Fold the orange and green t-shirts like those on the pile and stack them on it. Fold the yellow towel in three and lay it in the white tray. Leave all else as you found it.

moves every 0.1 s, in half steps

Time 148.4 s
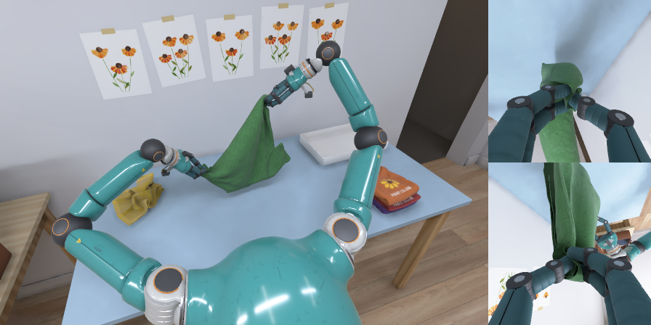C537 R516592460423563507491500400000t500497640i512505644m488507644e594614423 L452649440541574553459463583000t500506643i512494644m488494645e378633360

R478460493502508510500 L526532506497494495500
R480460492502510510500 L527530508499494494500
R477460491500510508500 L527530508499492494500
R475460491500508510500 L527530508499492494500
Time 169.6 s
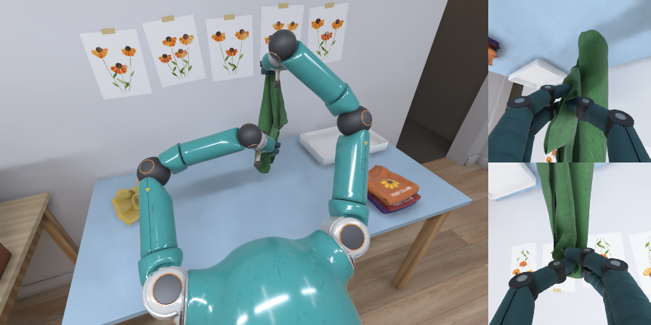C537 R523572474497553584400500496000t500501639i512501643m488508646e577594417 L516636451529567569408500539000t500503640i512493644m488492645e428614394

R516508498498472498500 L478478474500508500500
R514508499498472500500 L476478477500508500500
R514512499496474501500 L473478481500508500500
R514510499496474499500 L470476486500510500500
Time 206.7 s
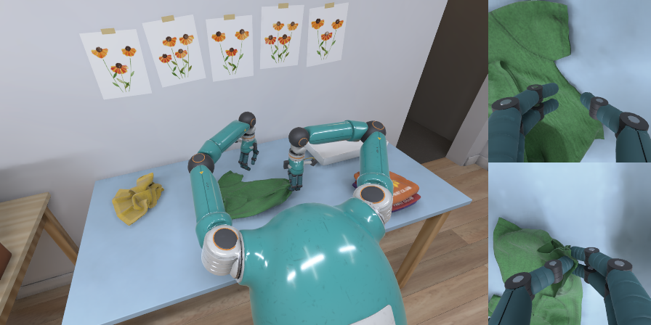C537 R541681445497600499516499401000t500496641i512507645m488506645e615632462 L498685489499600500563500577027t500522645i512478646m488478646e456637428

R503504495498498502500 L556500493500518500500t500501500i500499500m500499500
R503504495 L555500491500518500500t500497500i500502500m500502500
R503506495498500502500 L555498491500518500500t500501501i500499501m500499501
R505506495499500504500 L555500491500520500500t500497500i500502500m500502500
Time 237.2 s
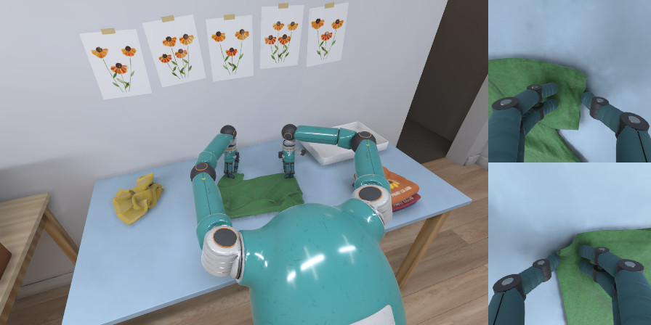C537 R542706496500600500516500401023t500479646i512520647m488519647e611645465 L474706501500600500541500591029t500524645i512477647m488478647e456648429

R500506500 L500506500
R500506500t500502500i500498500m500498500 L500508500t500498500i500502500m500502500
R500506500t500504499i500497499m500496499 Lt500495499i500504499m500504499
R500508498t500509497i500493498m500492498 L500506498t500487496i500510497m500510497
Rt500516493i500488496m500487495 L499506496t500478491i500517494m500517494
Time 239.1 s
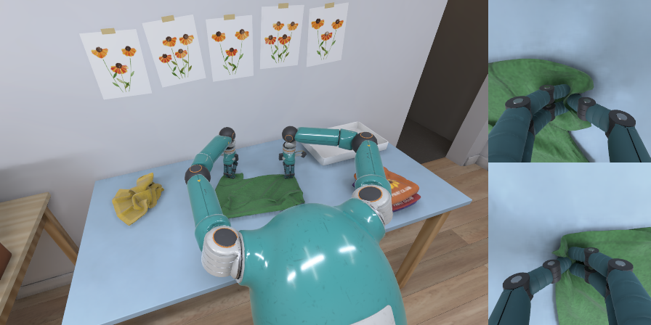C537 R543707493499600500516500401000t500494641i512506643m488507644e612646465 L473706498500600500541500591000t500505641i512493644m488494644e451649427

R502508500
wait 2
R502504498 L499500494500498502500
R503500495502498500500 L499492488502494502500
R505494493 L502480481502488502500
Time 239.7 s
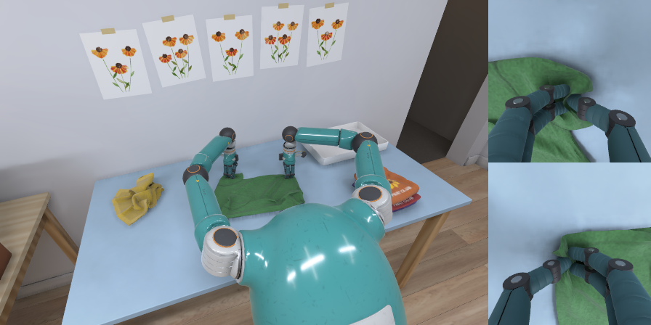C537 R543707493499600501516501401000t500494641i512506643m488507644e613646464 L473706497499600501539499592000t500505641i512493644m488494644e448648426

R505488493504498499500 L503470477504486501500
R502486491504498501500m500480490 L504466474504486501500
R502486491504500501500 L504470472504486499500
R502486491504500501500 L506472472504484499500
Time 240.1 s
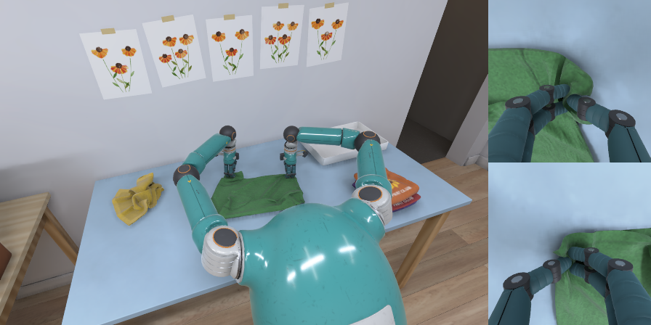C537 R544705491499600504517504402000t500494642i512506643m488506644e615644464 L474699491498600504529496596000t500505641i512493644m488494644e441644423

R502488489504500501500 L505472470504482501500
R501488487505500503500t500523485 L505472470504482501500
R501488487505500503500i500482490 L505474470504482499500
R504490489504500501500 L505476470506482499500
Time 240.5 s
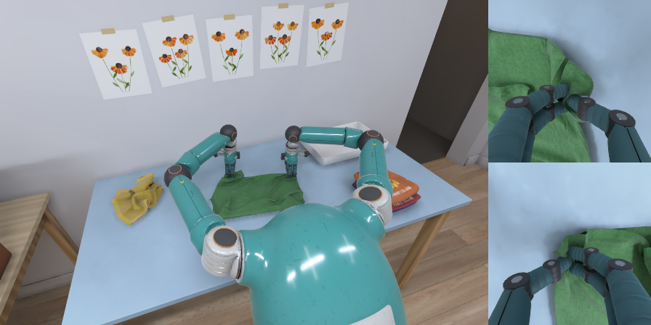C537 R544702489498600507517507402000t500494642i512506644m488506644e617643463 L475694486497600507517493598000t500505641i512493644m488494644e435641419

R503490487506500501500 L505476468506482501500
R501490487507500503500 L505474468506480501500
R501490487507500503500 L505472470506480499500
R503492487507500503500 L505474470506480499500
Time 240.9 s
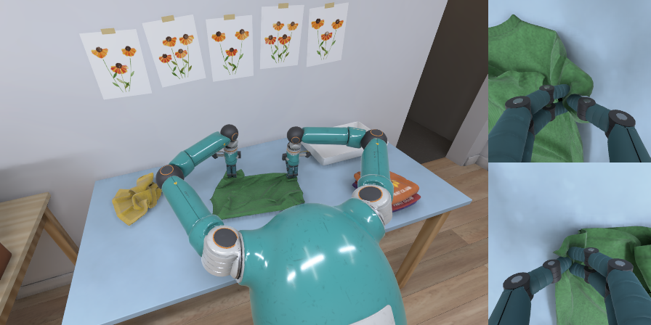C537 R544700486496599512517513402000t500494642i512506643m488506644e619641462 L476688478496599513501487599000t500505641i512493644m488494644e430638415

R503492485507500503500 L505476470506480499500
R502494483506500501500 L505480468508480498500
R503496485506500501500 L505486468508480498500
R503500485507500503500 L505498468508480498500
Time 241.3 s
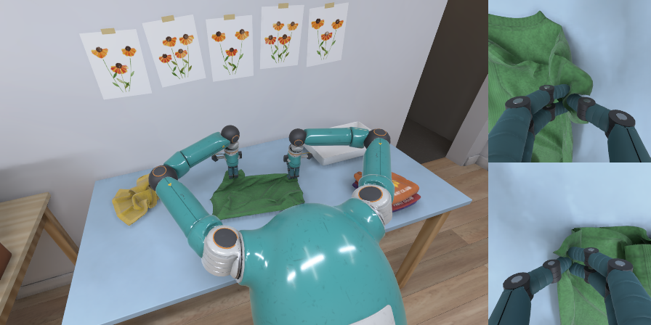C537 R545698483495598517517518403000t500494642i512506643m488506644e622640461 L477683471494598518485481597000t500505641i512493644m488494644e426635411

R503504485507500505500 L505510470508480498500
R503506485507500503500 L505520470508480498500
R503506485509500502500 L505526470508482498500
R503508485509500502500 L504530470508482498500
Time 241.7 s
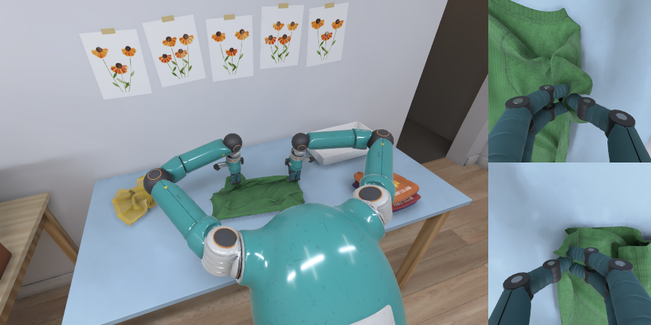C537 R545699480493597523516524404000t500494642i512506643m488506644e624641460 L479687465492597524471475592000t500505641i512493644m488494644e423637408

R503508487507500503500 L505530470507482496500
R503508487507500503500 L505528470507482496500t500478486
R503508485507500503500 L504526470507484496500e489502488
R501510485507500503500e503502497 L505526470507484496500e490504490
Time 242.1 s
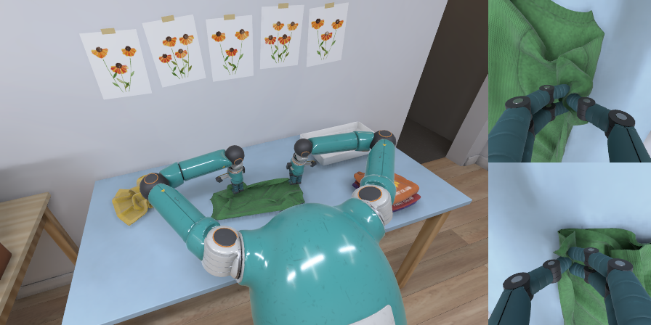C537 R546701477491595529516530406000t500494642i512506643m488506644e626641459 L479693458491595529458470586000t500505641i512493644m488494644e420639405

R501510487507500503500e503496497 L505526470508484498500
R503510487507500503500 L505528470510484498500
R503510487507500503500 L504526472509484496500
R502510489504500501500 L503522477505488497500
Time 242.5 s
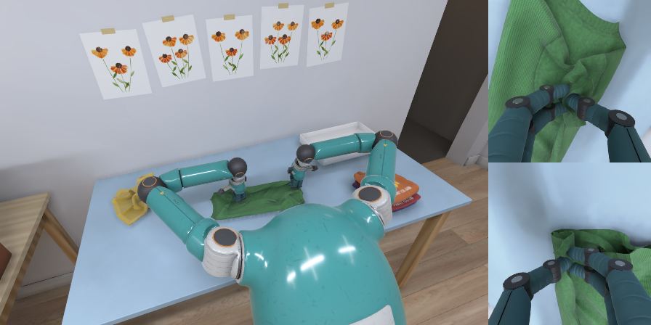C537 R546703474489594533515535407000t500494642i512506643m488506644e627641458 L481698453489594534449466579000t500505641i512493644m488494644e418642404

R501506494 L502514483503492497500
R501504496502500500500 L502508491
L502502498500498500500
hold
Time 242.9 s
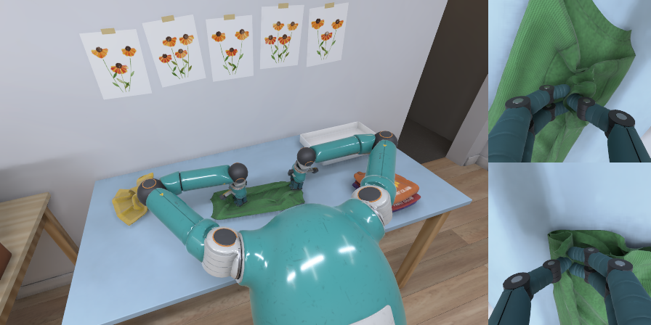C537 R547704473489593535515537408000t500494642i512506643m488506644e627642458 L481701450489593535444465575000t500505641i512493644m488494644e417643404

L500500500
hold
hold
R500498498496500499500 L501500496496500499500
R501498494489500498500i500482491 L500498492489500496500
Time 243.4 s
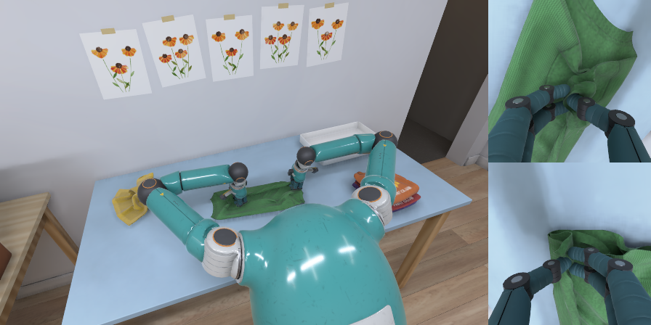C537 R547704473489593534515536408000t500494642i512506643m488506644e627642458 L481701449489593534444466575000t500505641i512493644m488494644e418643404

R501496494485502495500t500516491i500488495m500487494 L501496494487500495500t500485492i500513494m500512494
R501496496482500494500t500501500i500501500m500500499 L501494496485500495500t500501500i500501500m500499500
R501494496482500494500t500487504i500512503m500512503 L501494494483500496500t500514504i500489503m500488503
R501494496483500496500t500488504m500511503 L500494492483500496500i500490503m500489503
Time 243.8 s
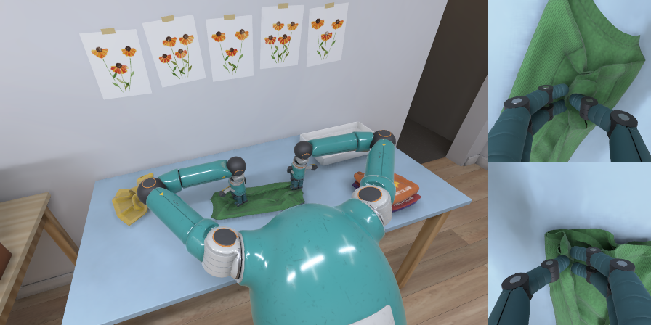C537 R547703471494598521516521404007t500488644i512512645m488512645e626641459 L481700447493597521443479579006t500512643i512488645m488488645e418642404

R501492494485500495500t500484503i500515502m500514502 L502494491485500495500t500517504i500487502m500486502
R502492491487500495500t500492501i500508501m500508501 L502492489487500495500t500508502i500493501m500492501
R501494487487500497500t500497500i500504500m500504500 L503494485487500495500i500496500m500496500
R501498485487500497500 L502496483487500495500
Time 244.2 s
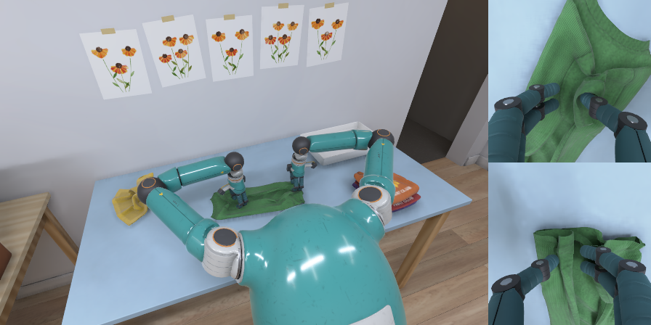C537 R547701468496599510516511402027t500477646i512521647m488521647e624640460 L482698444497599510442489581026t500523646i512479647m488479647e418642404

R503498485489500496500 L502498481489500496500
R503498485491500496500 L502498481491500498500
R503494485491500498500 L504494481491500498500
R501490487491500498500 L502490483491500498500e500490498
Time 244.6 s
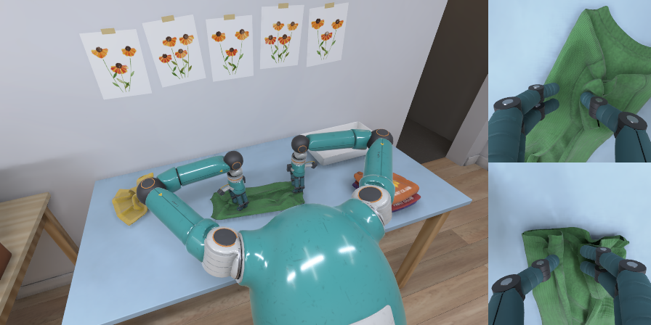C537 R548700465499600503517503401026t500478646i512521646m488521647e624640460 L483697440499600503442497581026t500523646i512479647m488479647e417642403

R502480491493500497500 L501480487493500497500e499486496
R502472491t500499500m500501500 L502472491496500499500i500499500m500499500e500484498
R501462496498500498500 L501462496498500498500e502480500
R502458500t500498500i500502500m500502500e498486498 L500458498t500501499i500498500m500498500e502478498
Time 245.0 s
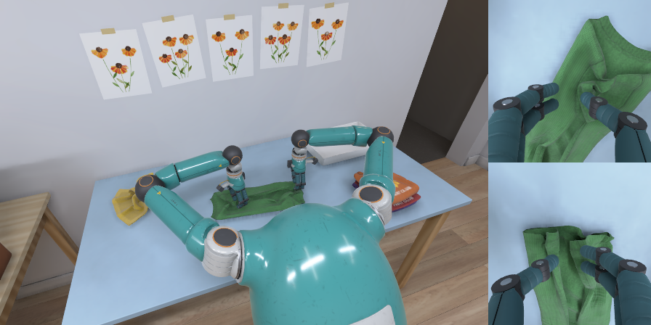C537 R548693464500600500517500401027t500477646i512521646m488522647e623637460 L483690438500600500442500581027t500523646i512478647m488478647e417638403

R498454502m500501500e495476497 L498454502
R498460502e498482498 L499460504
R498474502e498488498 L500474502t500501500
R500492500e500498500
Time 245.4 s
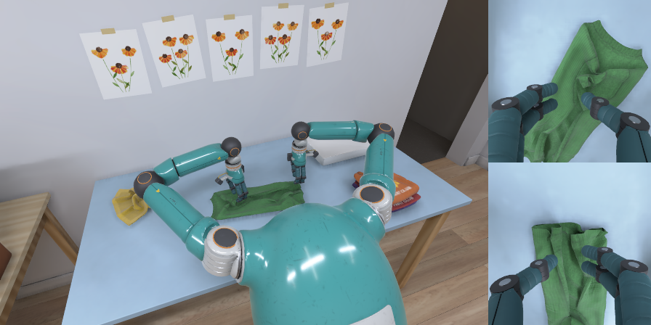C537 R548686464500600500517500401030t500476646i512523646m488523647e622633459 L483683438500600501442499581029t500524645i512477647m488477647e418634402

Re502500500 L500502500
hold
hold
R490498494500506500500 L493500506500508500500
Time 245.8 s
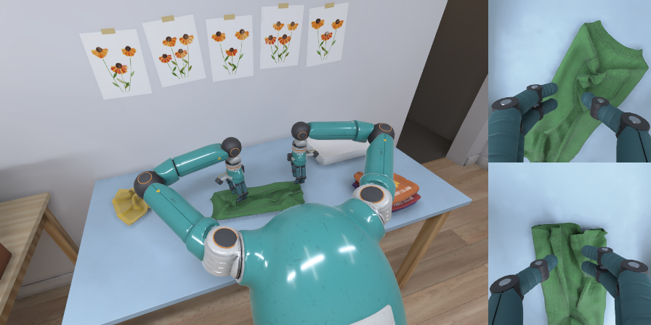C537 R548686464500600500516500401030t500476646i512523646m488523647e623633459 L483683439500600500442500582030t500524645i512477647m488477647e418634402

R480496486500512502500 L485498514500516500500
R468492478502518502500 L476498522500524500500
R461490474502524502500 L473496527500530502500
R457492473500528502500 L472496529500532502500
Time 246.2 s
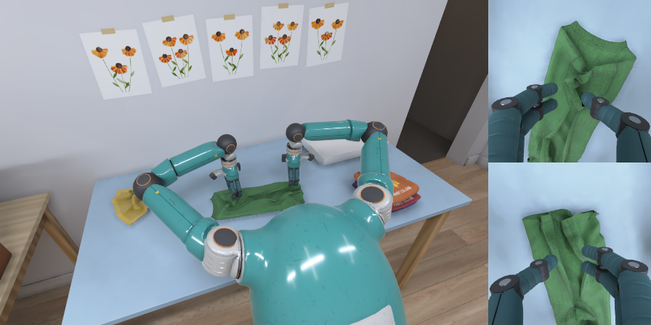C537 R541685459499600501501501400030t500476646i512523646m488523647e617632461 L478683444500600500459500591030t500524645i512477647m488477647e417635402

R457494473500528502500 L472498529500532500500
R455494473500526500500 L471498527500534500500
R455494473500526500500 L473498525500534500500
R455494473500526502500 L475498524500532500500
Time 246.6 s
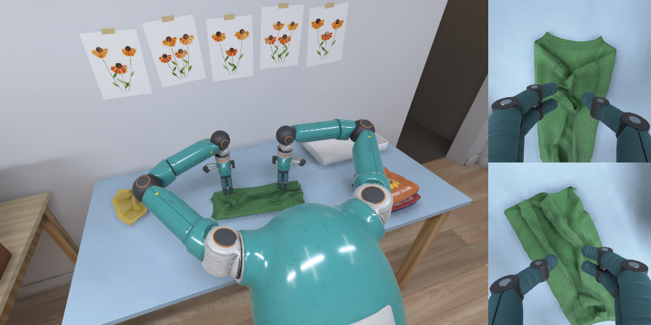C537 R531683453499600502480502402030t500476646i512523646m488523647e606631464 L471682449500600499484501599030t500524645i512477647m488477647e416636401

R455496475500526502500 L477498524502532502500
R453496476502528502500e449486503 L476500522502534502500
R451496476502528502500e449484501 L476500522500534500500
R452498478500526502500e449488499 L478500519500534500500
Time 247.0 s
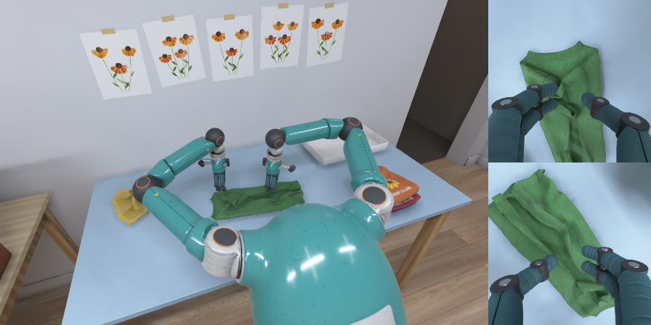C537 R520682448499600504460503408030t500476646i512523646m488523647e595628465 L466682454500600500509500600030t500524645i512477647m488477647e416637401

R452500480500526502500 L482500519500534500500
R450498481500526502500 L483500516500532502500
R450498481500526502500 L483498516502532502500
R451500482502526502500 L485500514502532500500
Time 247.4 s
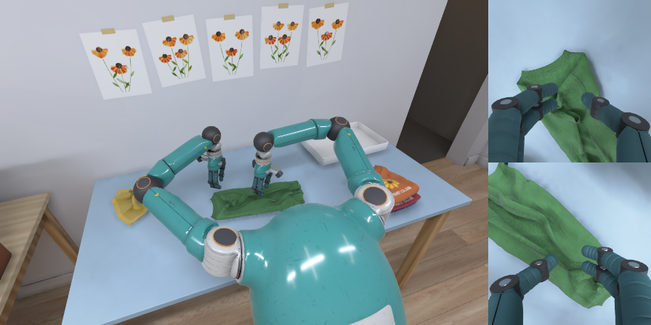C537 R509682444499600505442503418030t500476646i512523646m488523647e583627464 L462682458500600500534500594030t500524645i512477647m488477647e416638401

R451500482503526503500 L486502511500534500500
R449502485501524504500 L486502511500534500500
R449502485498524502500 L486502511500532500500
R449504485498524502500e454492486 L486504511500532500500
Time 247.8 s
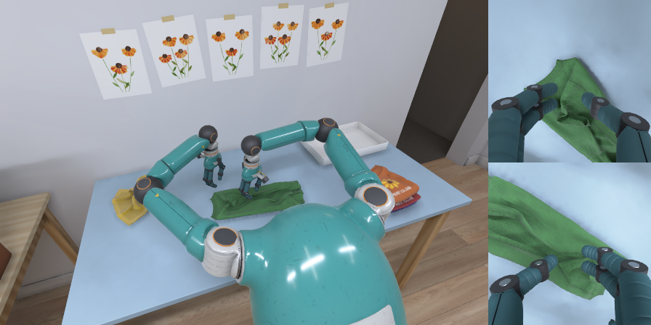C537 R499683441499600506429503429030t500476646i512523646m488523647e571626462 L460682460500600500554500584030t500524645i512477647m488477647e416639402

R449506485500524502500 L488508511500534502500
R449506485500524502500 L490508510500532502500
R450508487501524504500 L490508509500532500500
R448508487501524504500 L488510509500532500500
